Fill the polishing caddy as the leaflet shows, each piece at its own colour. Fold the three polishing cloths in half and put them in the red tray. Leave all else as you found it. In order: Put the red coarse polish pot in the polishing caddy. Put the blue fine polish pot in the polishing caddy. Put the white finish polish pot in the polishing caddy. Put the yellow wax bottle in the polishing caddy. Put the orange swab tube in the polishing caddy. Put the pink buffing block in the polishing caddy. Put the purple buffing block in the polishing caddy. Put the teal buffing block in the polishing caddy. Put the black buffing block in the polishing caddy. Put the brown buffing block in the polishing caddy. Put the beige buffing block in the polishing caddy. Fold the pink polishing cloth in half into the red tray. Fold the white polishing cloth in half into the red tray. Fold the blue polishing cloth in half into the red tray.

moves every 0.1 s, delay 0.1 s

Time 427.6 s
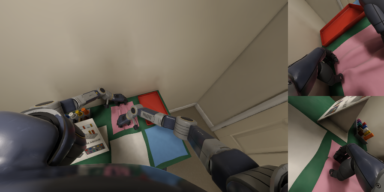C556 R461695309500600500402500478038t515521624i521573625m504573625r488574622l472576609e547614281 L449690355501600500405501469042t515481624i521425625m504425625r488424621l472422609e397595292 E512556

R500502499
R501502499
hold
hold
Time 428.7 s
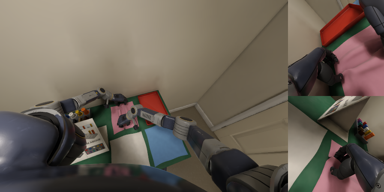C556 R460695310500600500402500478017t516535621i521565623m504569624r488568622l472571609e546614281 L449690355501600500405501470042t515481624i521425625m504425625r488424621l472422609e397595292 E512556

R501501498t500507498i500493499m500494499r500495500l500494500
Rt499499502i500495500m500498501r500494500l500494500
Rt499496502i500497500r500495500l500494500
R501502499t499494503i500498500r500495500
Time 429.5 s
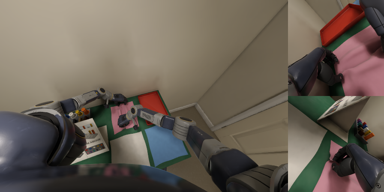C556 R460695310499600500402499478005t516540622i521559624m504561624r488559622l472561609e546614281 L449690355501600500405501469042t515481624i521425625m504425625r488424621l472422609e397595292 E512556

Rt500489502i500507501m500505501r500507500l501508500
Rt500489502i500508501m500505501
R502503498t500488503i501508502m500505502
R502503498t500497501i500503501m500502501r500494500l500494500
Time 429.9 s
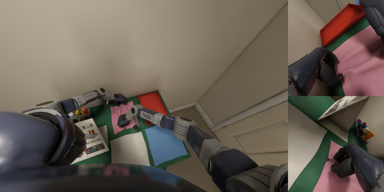C556 R460695310499600500402499478014t515535623i521563624m504564624r488566622l473568609e546614281 L449690355501600500405501470042t515481624i521425625m504425625r488424621l472422609e397595292 E512556

Rt500506499i500497500m500499500r500494500
R503503498t501515496i500492498m500496499
R503502498t502519493i500490497m500495498
Rt503524488i499484494m500492497r500499500l500499500
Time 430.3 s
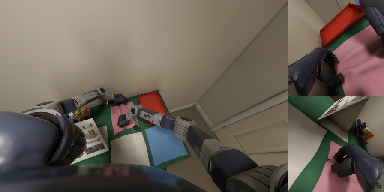C556 R460695310499600500402499478009t516539622i521563625m504563624r488561622l473563609e546614281 L449690355501600500405501469042t515481624i521425625m504425625r488424621l472422609e397595292 E512556

R503502499t503519490i499486495m500493498r500498500l500498500
Rt502516492i499487496m500495499
R502503499t502514493
R502503499t502511496i500488497r500498500l500498500
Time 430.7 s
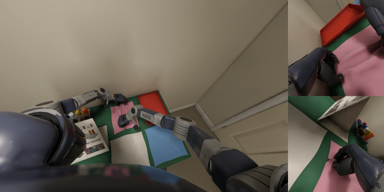C556 R460695310499600500402499478000t516547619i520561624m504558623r488559622l472561609e546614281 L449690355501600500405501469042t515481624i521425625m504425625r488424621l472422609e397595292 E512556

Rt501506498i500491498m500498500
Rt502513494i500487496m500496499r500498500l500498500
Rr500498500l500498500
Rt503523488i499482493m501493497
R503503499t503525486i499481492m501493497
Rt504525485i499480492m501493497
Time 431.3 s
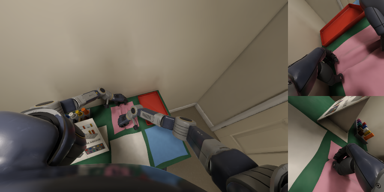C556 R460695310499600500402499478000t516547620i520560625m504557624r488556622l472557609e546614281 L449690355501600500405501469042t515481624i521425625m504425625r488424621l472422609e397595292 E512556

R502503499t504525485i499479492m500492497r500499500l500499500
hold
Rt504524486r500499500
Rt504523487i502480492m501493497r500499500l500499500
Rt504521489i502481493m501494497
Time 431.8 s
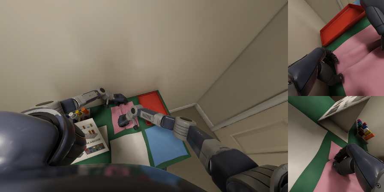C556 R460695309499600499402499478000t515547620i518560625m503556624r488555622l472556609e546614282 L449690356501600500405501469042t515481624i521425625m504425625r488424621l472422609e397595293 E512556

Rt503519491i501482494m501494498r500499500
Rt502518491i499483494m501495498
Rt502516492i499484494m501496498r500499500l500499500 Ll500501500
Rt501514494i499486495m501496498r500499500 L500500499i500501500r500501500
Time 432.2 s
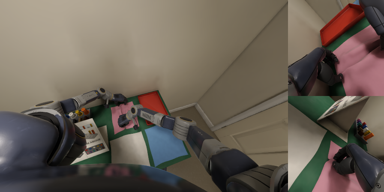C556 R460695310499600500402499478000t516547621i521560625m504555624r488554622l472556609e546614281 L449690355501600500405501470042t515481624i521425625m504425625r488424621l472422609e397595292 E512556

Rt500511496i499487496m500497499 L500503498500500501500m500501500
Rt500510496i499488496m500498499 L501505498t500497500r500501500l500501500
Rt500509496i500489496 L501505498500500501500t500490499i500505500m500503500r500502500l500502500
Rt500507497i500489497r500499500l501499500 L501504498499500502500t500496500i500502500m500501500
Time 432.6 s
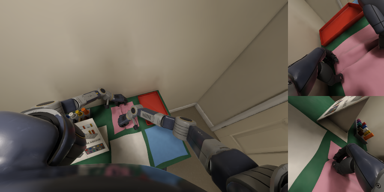C556 R460695310499600500402499478000t517547622i521560626m504555624r488553622l472555609e546614281 L449691355500600500405500470041t515481624i521426625m504426625r488425621l472423609e398596293 E512556

Rt500505498i500490497m500499499 L500504498t501488498i500507499m500504499r500507500l500507500
L500503499t500504501i500499500m499500500r500501500l500501500
Ri499491497 Lr500499500l500499500
Rt499505498 Lm500498501
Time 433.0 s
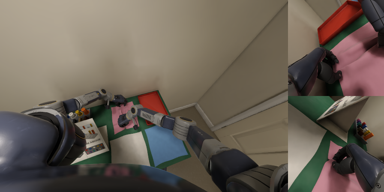C556 R460695310499600500402499478000t517546622i522560626m504555624r488552622l473554609e546614281 L449693354498600499405498470030t516474624i521430625m504428625r488429621l472427609e399596293 E512556

hold
hold
hold
Rt500506498 L500501499
L500504499
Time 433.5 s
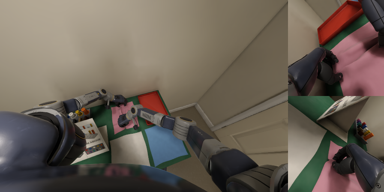C556 R460695310499600500402499478000t517546622i521560626m504555624r488552622l473554609e546614281 L448694355498600499405498470037t515479624i521428625m504427626r488427621l472425609e399596293 E512556

L501505499
L501504499
L501504498i500499500
Rt500505498
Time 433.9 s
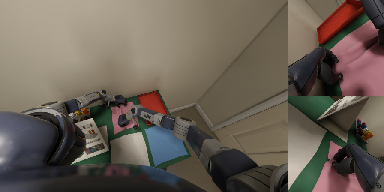C556 R460695310499600500402499479000t517546622i521560626m504555624r488552622l473554609e546614282 L449695355499600499405499469036t515479625i521429625m504428625r488427621l472425609e400598294 E512556

L500503498
Li501498501
Li501497501m499498501
Lt500499500i501498501m499499501l500501500
L500503498t500493499i500502500m500501500r500506500l500506500
L499503498t501483496i500508498m500504499
L498503498t502471491i500514496m500507498r500506500l500505500
L496502497t504465485i499521494m500511497r500503500l500503500
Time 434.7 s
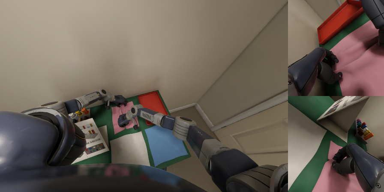C556 R460695310499600500402499478000t517546622i521560626m504555624r488552622l473554609e546614282 L449695355499600499405499469024t516469623i521431625m504429625r488432621l472430609e400598293 E512556

L495502497i499516495m500512497r500503500l500503500
L496502497t502482492i499514496m501510498r500504500l501504500
L496502498i500516495m501508498r500505500l501505500
L496503498t503482491i500517495m501508498r500504500
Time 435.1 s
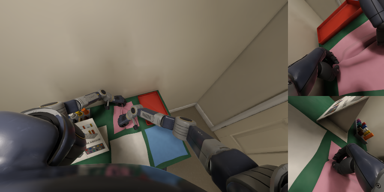C556 R460695310499600500402499478000t517546622i521560626m504555624r488552622l473554609e546614282 L448695354499600499405499469001t517453618i520438623m504437623r488436621l472434609e399598293 E512556

L495504498t503481490i500519494m500510498r500504500l500504500
L495504497i499520493m500510497r500503500l500503500
L494504497t502480489i498521493m500510497r500503500l500503500
L494504496t502479488m500510496r500503500l500503500
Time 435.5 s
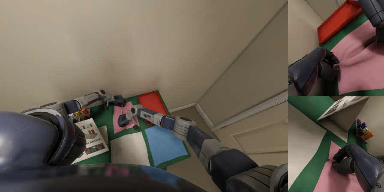C556 R460695310498600500402498479000t517546622i521560626m504555624r488552622l473554609e545614282 L447695354499600499405499469000t518453619i522437624m504438624r488440621l473438609e399598292 E512556

L493504496i498522492
Lt503478488m500510496r500502500l500502500
L494504498i500523492
Lm501511496r500501500
